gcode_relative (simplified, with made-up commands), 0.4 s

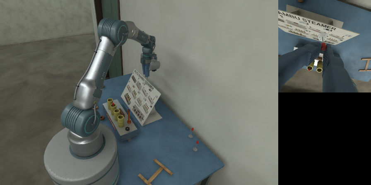R 563 325 374, 1 0 -100, -4 -100 0, 10. Base. Camera -7 -583 1009, 39 70 -60, 88 -48 1

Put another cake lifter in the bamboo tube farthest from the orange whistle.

G91 G1 X-82.2 Y46.4 Z-2.1 A0.0 B0.0 C0.0 S0.0
